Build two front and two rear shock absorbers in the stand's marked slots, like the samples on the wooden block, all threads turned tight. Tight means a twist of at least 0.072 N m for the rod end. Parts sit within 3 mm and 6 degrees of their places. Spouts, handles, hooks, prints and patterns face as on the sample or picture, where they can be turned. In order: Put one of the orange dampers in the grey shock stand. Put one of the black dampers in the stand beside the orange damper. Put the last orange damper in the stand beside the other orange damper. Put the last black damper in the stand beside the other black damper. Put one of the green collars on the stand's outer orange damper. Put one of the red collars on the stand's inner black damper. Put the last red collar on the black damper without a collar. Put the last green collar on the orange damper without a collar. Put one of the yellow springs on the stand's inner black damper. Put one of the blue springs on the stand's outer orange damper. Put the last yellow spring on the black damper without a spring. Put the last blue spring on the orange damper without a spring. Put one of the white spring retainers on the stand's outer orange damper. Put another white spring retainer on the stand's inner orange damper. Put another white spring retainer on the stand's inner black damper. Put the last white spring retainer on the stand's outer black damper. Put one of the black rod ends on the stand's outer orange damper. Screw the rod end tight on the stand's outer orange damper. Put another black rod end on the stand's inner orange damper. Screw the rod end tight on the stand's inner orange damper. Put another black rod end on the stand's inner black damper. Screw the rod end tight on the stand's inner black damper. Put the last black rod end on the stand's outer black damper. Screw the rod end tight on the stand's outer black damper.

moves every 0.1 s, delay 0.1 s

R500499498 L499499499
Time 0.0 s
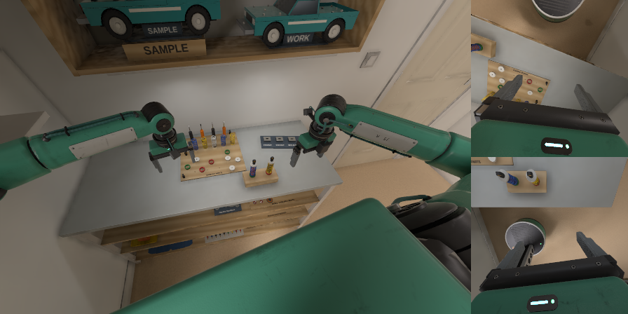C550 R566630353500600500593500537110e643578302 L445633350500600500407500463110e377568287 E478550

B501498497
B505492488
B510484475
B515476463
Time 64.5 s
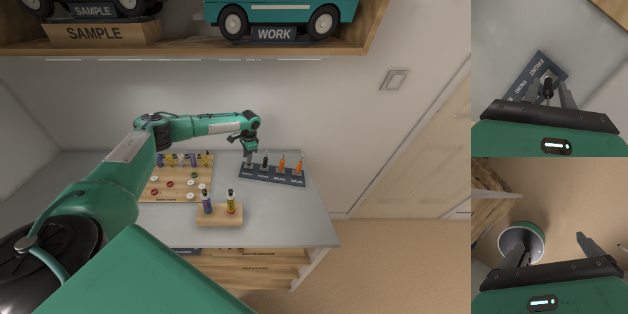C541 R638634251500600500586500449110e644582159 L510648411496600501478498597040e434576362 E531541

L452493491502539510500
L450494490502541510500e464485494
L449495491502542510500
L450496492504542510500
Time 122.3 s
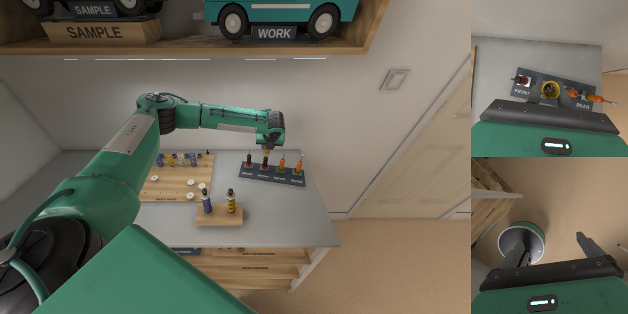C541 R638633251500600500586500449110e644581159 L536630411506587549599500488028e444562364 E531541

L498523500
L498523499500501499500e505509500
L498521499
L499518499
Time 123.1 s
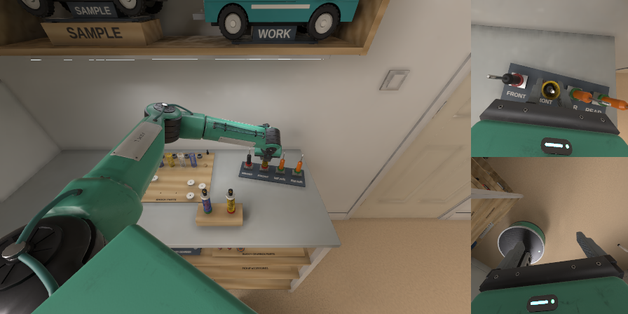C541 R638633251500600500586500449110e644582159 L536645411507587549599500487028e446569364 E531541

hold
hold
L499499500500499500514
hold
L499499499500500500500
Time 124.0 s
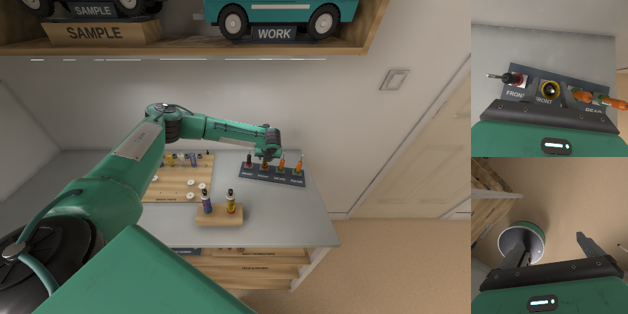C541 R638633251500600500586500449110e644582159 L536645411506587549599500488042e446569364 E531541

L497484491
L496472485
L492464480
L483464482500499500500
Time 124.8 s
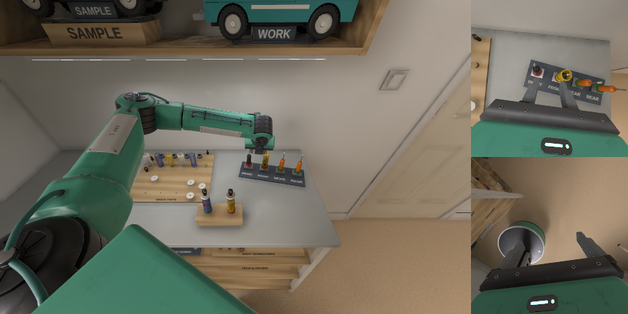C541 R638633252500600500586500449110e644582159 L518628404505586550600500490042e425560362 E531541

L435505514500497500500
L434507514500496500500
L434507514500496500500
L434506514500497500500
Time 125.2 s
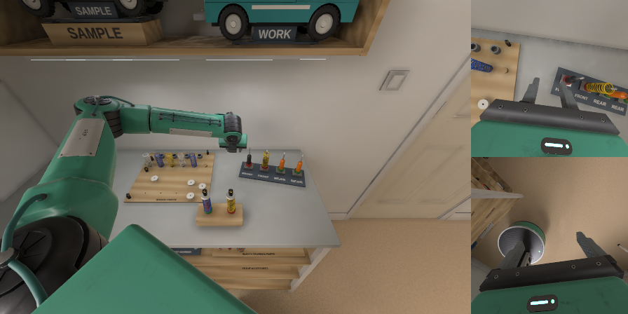C541 R638633251500600500586500449110e644582159 L491630410503586550600500495042e403561354 E531541

L434506514500497500500
L434506513500496500500e461500475
L435506513500496500500e465498475
L443505512500497500500
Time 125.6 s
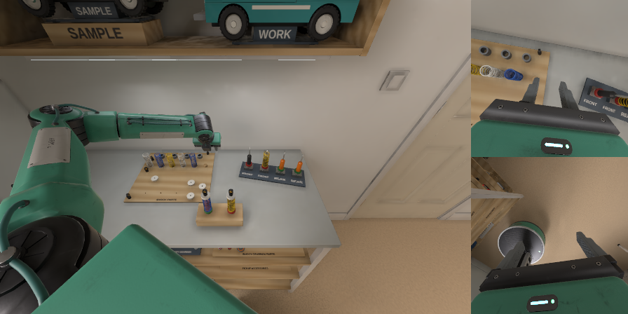C541 R638634252500600500586500449110e645582159 L464633416501587550600499500042e386561342 E531541

L450505511500498501500
L462505508500498501500
L474506505
L486507502
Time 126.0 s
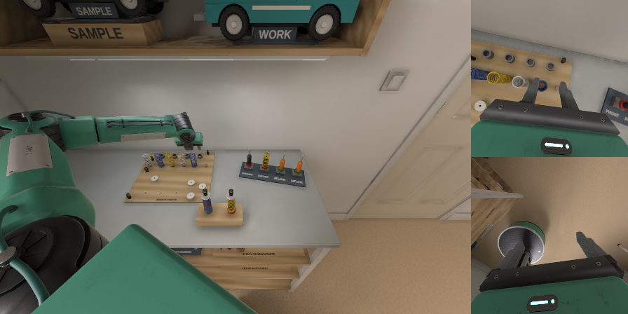C541 R638634252500600500586500449110e645582159 L447636419499587550600500503042e378562336 E531541

L495508500
L499506499
hold
L500500499
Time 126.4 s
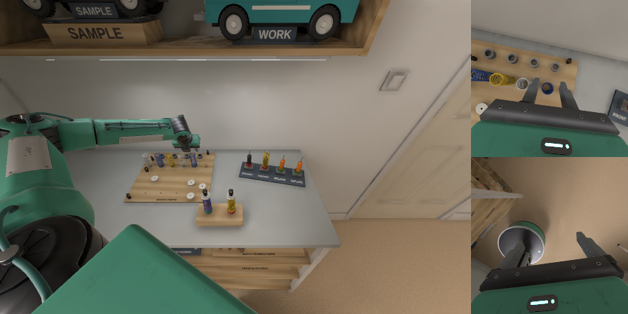C541 R638634252500600499586500449110e645582159 L446639420499587550600500503042e378563335 E531541

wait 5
L501499499
hold
hold
hold
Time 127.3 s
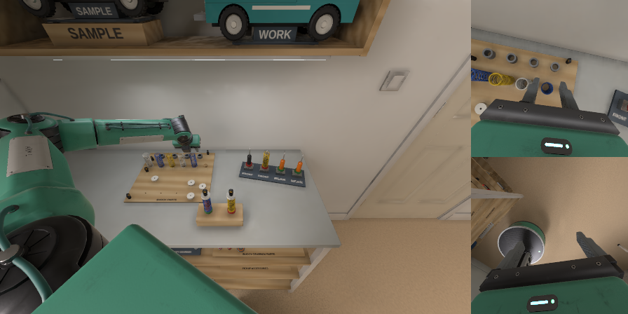C541 R638634252500600499586500449110e645582159 L446639420498587550600500503042e378563336 E531541

L500506499
L499514498
L499524498
L499529499
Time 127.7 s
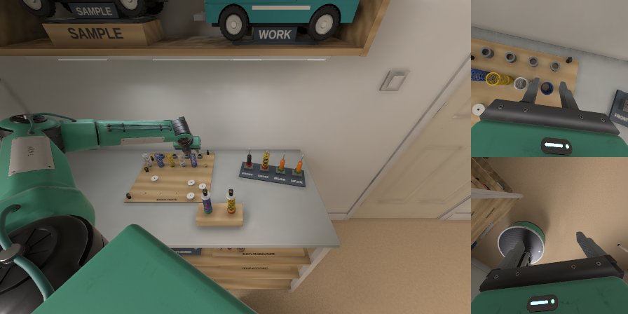C541 R638634252500600500586500449110e645582159 L446643419498587550600500503042e379564337 E531541

L500527499
L500520499
L500511499
L499506498
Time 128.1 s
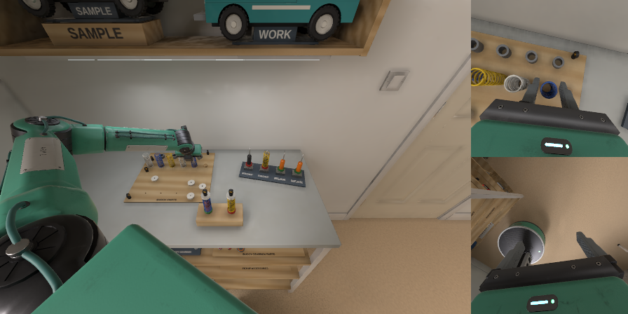C541 R638634252500600499586500449110e645582159 L446654419498587550600500503042e382566339 E531541

hold
hold
L500498500500500500460
L500499500500500500460
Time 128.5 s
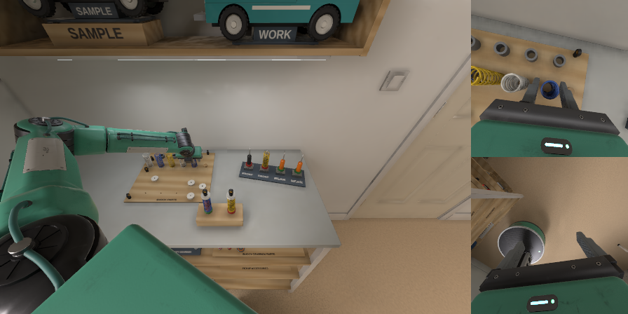C541 R638634252500600500586500449110e645582159 L446655419498587550600500503042e382566339 E531541

L500499499500500500466
hold
hold
hold
L500491499
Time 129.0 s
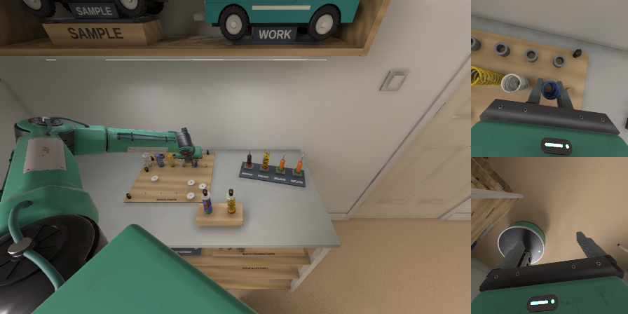C541 R638634252500600499586500449110e645582159 L446655419498587550600500503028e382566339 E531541

L501482499
L504469499
L509460498e496488498
L523457497
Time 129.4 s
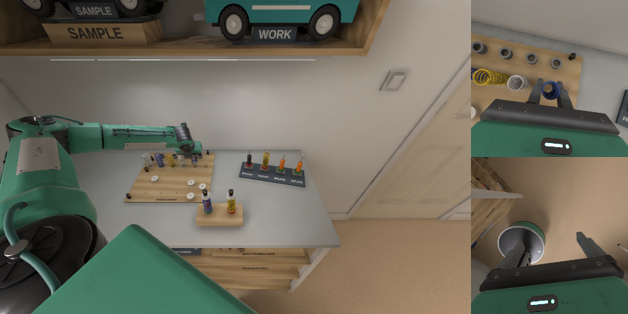C541 R638633252500600499586500449110e645582159 L448644419499587550600500503028e380563337 E531541

L538459495500501500500
L552466493500502500500
L558473492500502500500
L562477491500502500500
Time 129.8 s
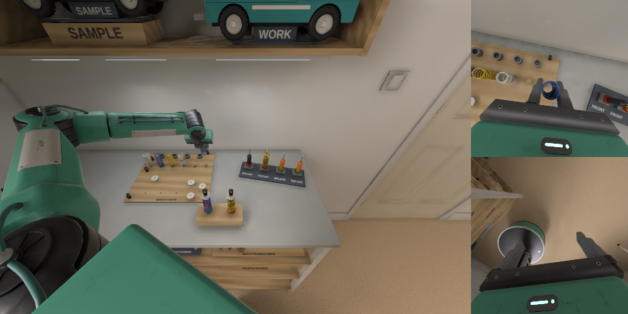C541 R638633252500600499586500449110e645582159 L468629417500587550600500501028e389560345 E531541

L562477491500502500500e542491527
L563478491500502500500e545490526
L563479491500503499500e548490524
L563483491
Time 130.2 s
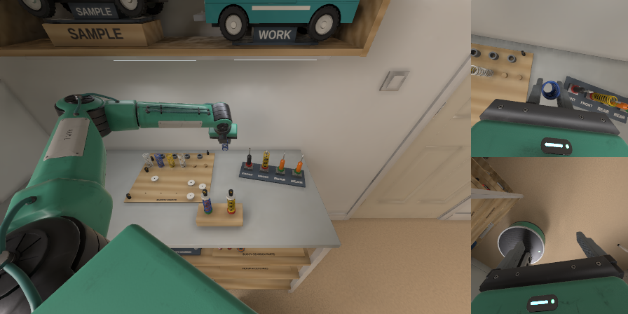C541 R638634252500600499586500449110e644582159 L494621413501587550600500497028e407557355 E531541

L564484491501502500500
L565487491501503500500
L565490491500503500500e560496514
L565492491500502499500e560495510
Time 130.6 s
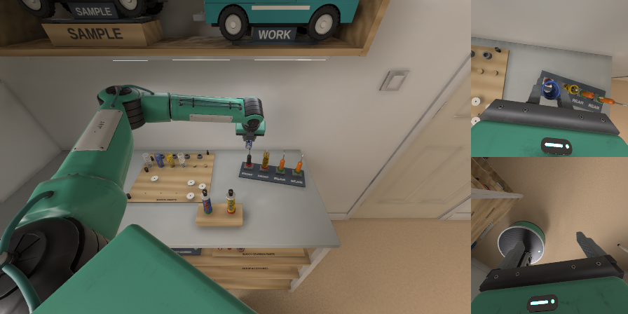C541 R638634251500600499586500449110e644582159 L522615410503587550600500494028e430555362 E531541

L565494490500502499500
L565497491500503500500
L565499491
L562501491501502499500
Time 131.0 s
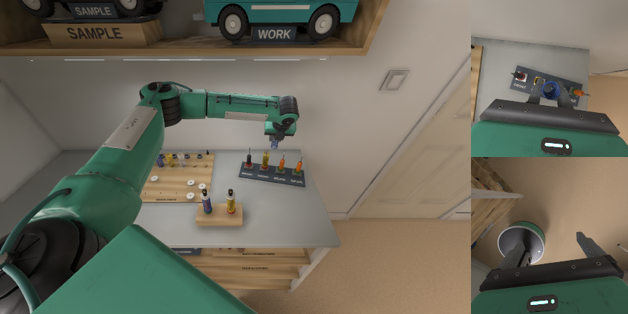C541 R638634251500600500586500449110e644582159 L550614407504587549600500491028e456555364 E531541

L558500491501503499500e557502491
L549500493
L540500495
L526505496500501499500
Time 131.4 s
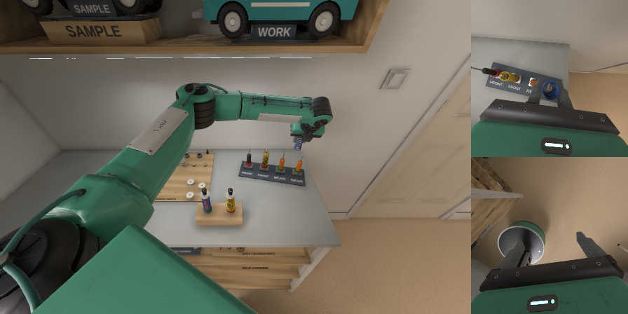C541 R637632251500600500586500449110e644581159 L571613404506587550599500489028e476555360 E531541

L514511497
L504518499
L500522500
L499519500
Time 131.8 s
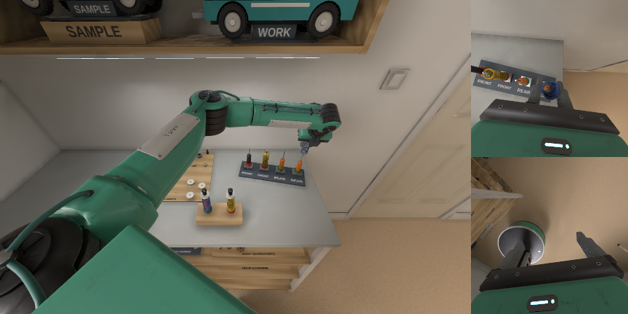C541 R637632251500600500586500449110e644581159 L576621403507587549599500488028e481559359 E531541

L499512499
L498506499
L498503499
hold
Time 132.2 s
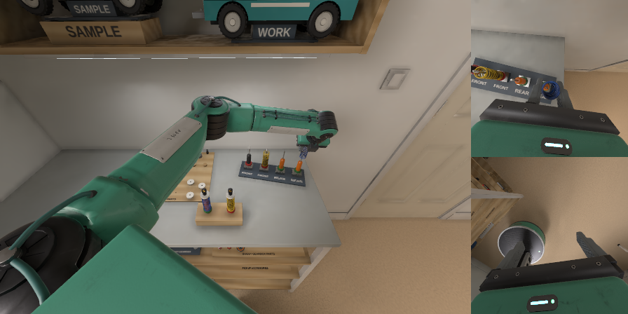C541 R637632251500600500586500449110e644581159 L576624403507587550599500488028e481561359 E531541

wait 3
L498499500
L497498500
hold
hold
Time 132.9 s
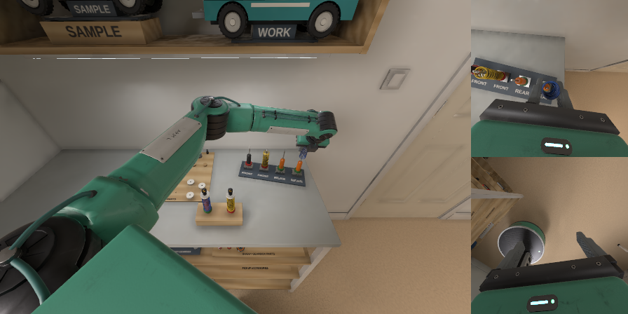C541 R637632251500600500586500449110e644581159 L575624403507587550599499488028e481561359 E531541

hold
L498507499
L498514499
L498520499
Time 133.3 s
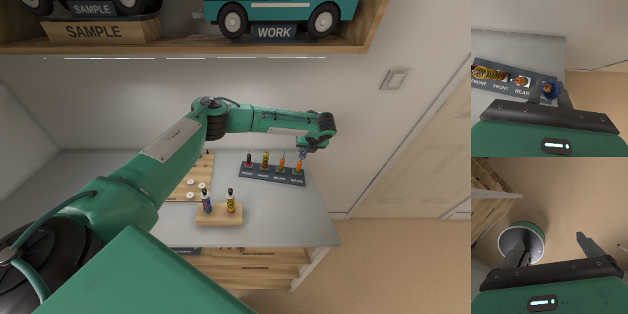C541 R637632251500600500586500449110e644581159 L575627403507587550599500488028e481563359 E531541

L499521500
L498523499
L499522499
L498521499
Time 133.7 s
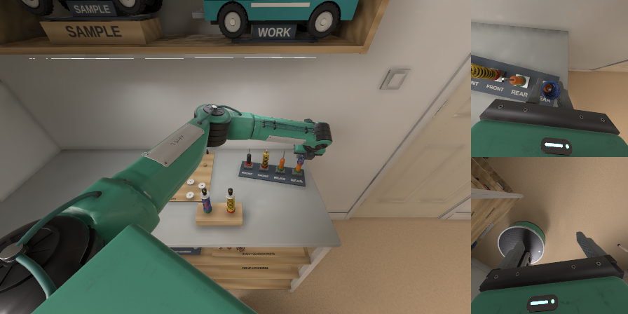C541 R637632251500600500586500449110e644581159 L575637403506587550599500488028e482569358 E531541

L499519499
L499513500
L499508499
hold
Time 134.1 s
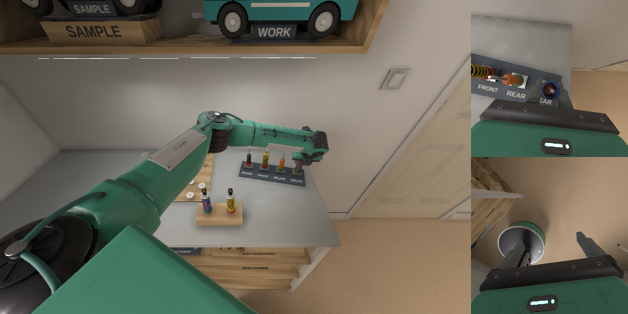C541 R637632251500600500586500449110e644581159 L575644403507587550599500488028e483572357 E531541

L498500499
hold
hold
L499499499500500500514
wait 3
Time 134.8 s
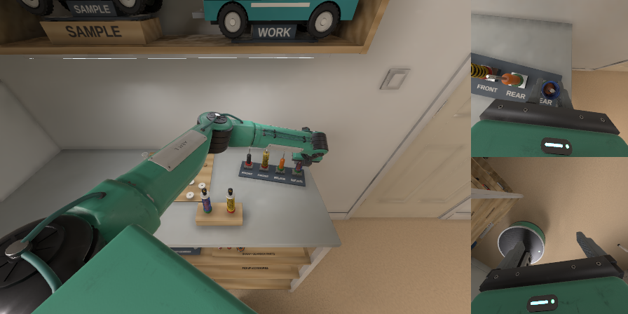C541 R637632251500600500586500449110e644581159 L575644403506587550599500488028e483573357 E531541

hold
hold
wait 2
L498492496
L497484491e499489502
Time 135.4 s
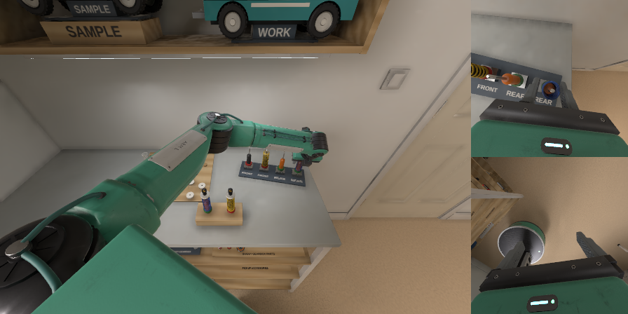C541 R637632251500600500586500449110e644581159 L575644403506587550599500488042e483572357 E531541

L496472485
L492464481
L482463482
L471469486
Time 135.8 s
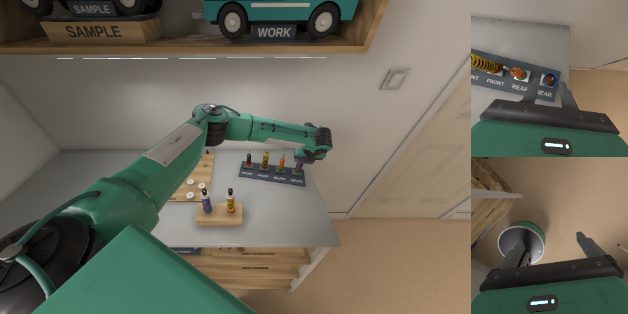C541 R637633251500600500586500449110e644581159 L573632396507586550599500487042e477564360 E531541

L457482496500499501500
Re500504502 L445493504500498500500e453491509
L437501509499498500500
L434502511499498500500
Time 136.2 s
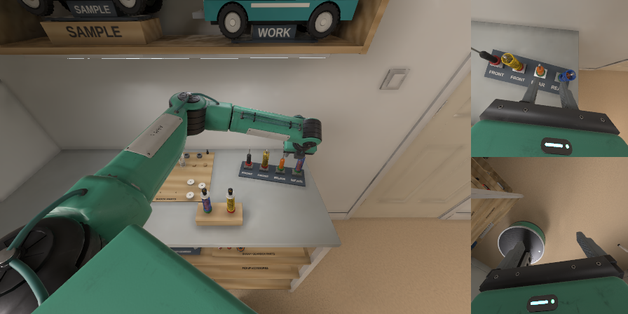C541 R637632252500600500586500449110e644581159 L554626395506586550599500489042e456559364 E531541

L433503512500498501500
L433503511500498500500
L433503511500498500500e441499493
L433504511500498500500e444499490
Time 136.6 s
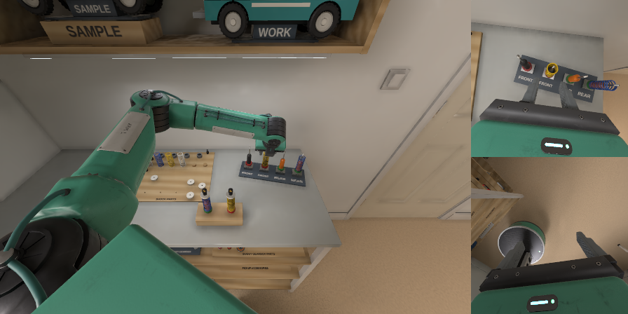C541 R638632251500600500586500449110e644581159 L527627400505586550600500492042e430559363 E531541

L434503511500498500500e446499486
L434504511499497500500
L433504511
L434503511500498500500
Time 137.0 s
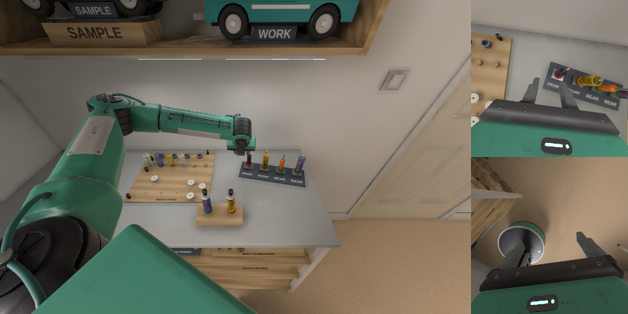C541 R638633251500600500586500449110e644582159 L500630405503587550600499495042e407560355 E531541

L434503511500498501500
L434503511500498501500
L434503511500498500500
L434503511500498500500
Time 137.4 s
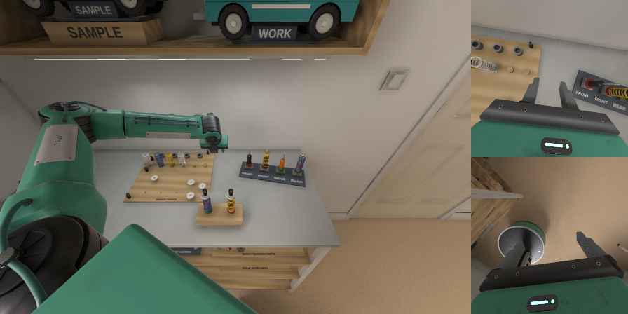C541 R638633252500600500586500449110e645582159 L472631410501587550600500497042e386561343 E531541

L435503511500498500500
L435503511501498500500
L435503511501498500500
L437503510500498500500
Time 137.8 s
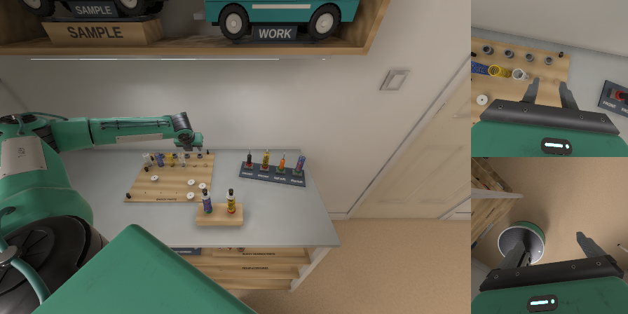C541 R638633252500600500586500449110e645582159 L444633415500586550600500500042e372562329 E531541

L443502509500498500500
L452502508
L464503506500499501500
L475505504
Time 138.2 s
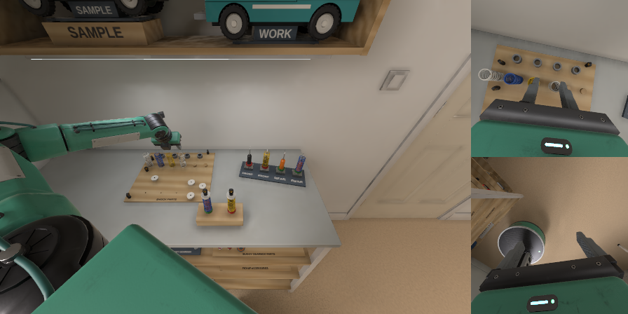C541 R638633252500600500586500449110e645582159 L422635419499587550600499502042e366562320 E531541

L487507502
L494508499
L499505499
L501502499
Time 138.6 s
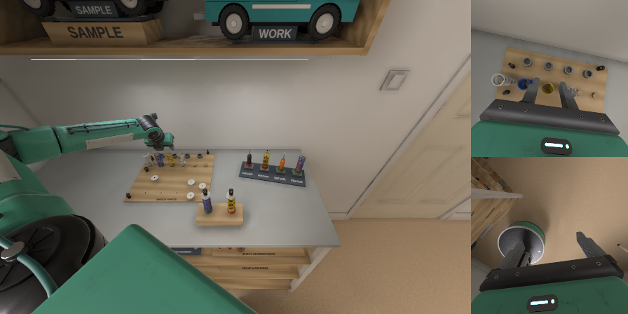C541 R638633252500600499586500449110e645582159 L417638419498587550600500503042e365562320 E531541

hold
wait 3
L500499499
L501499499
hold
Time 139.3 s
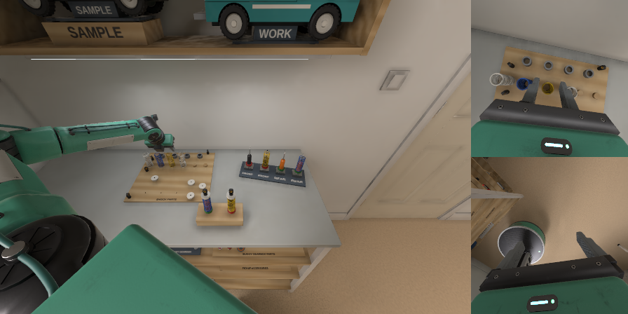C541 R638633252500600499586500449110e645582159 L417639420498587550600500503042e366562320 E531541

hold
hold
L500506498
L500514498
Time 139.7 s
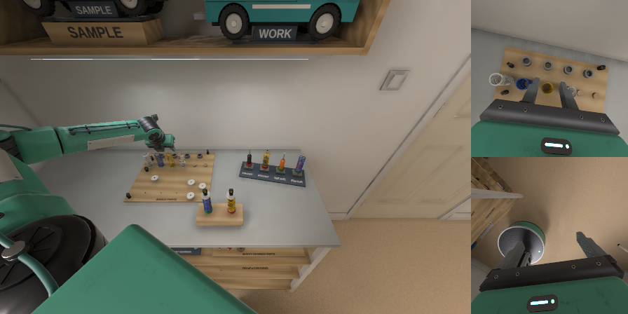C541 R638633252500600500586500449110e645582159 L417639419498587550600500503042e366562320 E531541

L500524499
L500529499
L500527499
L500520499
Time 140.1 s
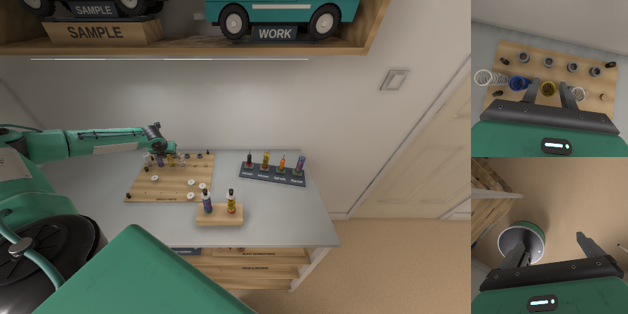C541 R638633252500600499586500449110e645582159 L417651419498587550600500503042e368564323 E531541

L500512499
L500505499
L499501499
hold
